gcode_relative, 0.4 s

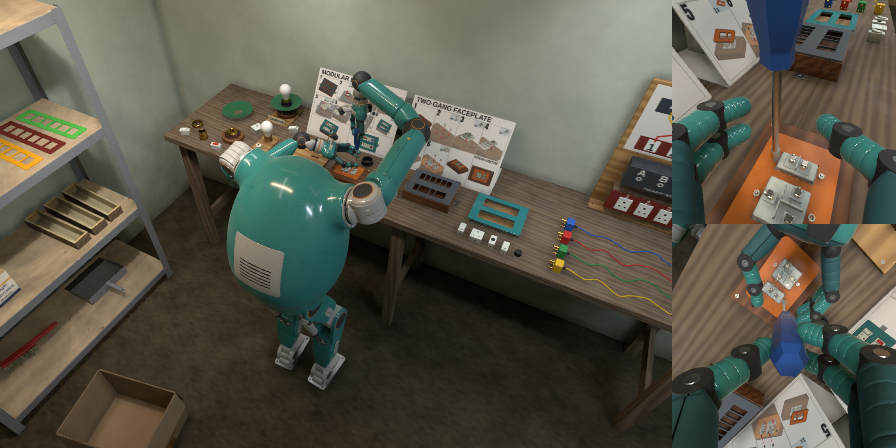R 496 27 1038, 0 3 -100, 72 69 2, 14, tips 0 -15 145, 12 17 146, -12 15 146. L 492 31 914, 37 -87 -33, -92 -39 -1, 50, tips 0 34 145, 12 -33 147, -12 -33 147. Base. Camera -874 -666 2171, 59 34 -73, 50 -87 0

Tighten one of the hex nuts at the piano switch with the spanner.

T1 G91 G1 X1.7 Y2.0 Z0.0 A-0.2 B0.5 C-48.8 S0.4
T2 G91 G1 X0.0 Y0.0 Z0.0 A0.0 B0.0 C0.0 S50.4
